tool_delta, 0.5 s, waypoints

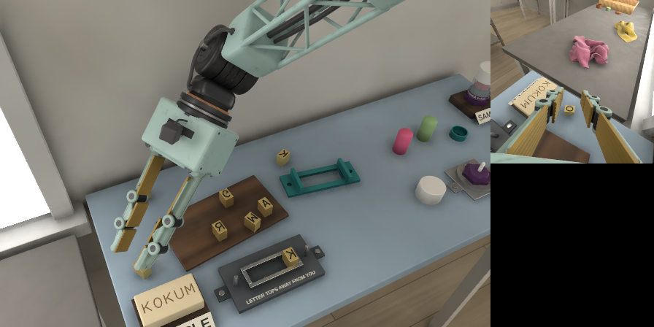R -163 634 402, -44 68 -58, -80 0 60, 42. Camera 717, 2 73 68, 100 -3 0

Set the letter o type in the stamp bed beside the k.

R470499527501500499500
